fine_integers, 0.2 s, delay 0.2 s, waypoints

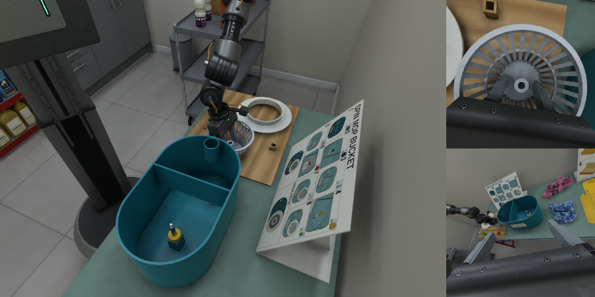R 441 -199 460, 47 69 -55, 66 -69 -30, 110. L 442 416 41, 30 13 -95, 39 -92 0, 51. Base. Camera 931 16 705, -54 41 -74, 60 80 0
44150,-19850,46033,-22366,-7066,-9853,11000,44210,41577,4079,-29757,-5969,-4901,5119,0,0,0

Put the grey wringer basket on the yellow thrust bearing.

44160,-19870,46031,-22366,-7065,-9854,11000,44224,41574,4113,-29762,-5971,-4907,287,1,-2,-1
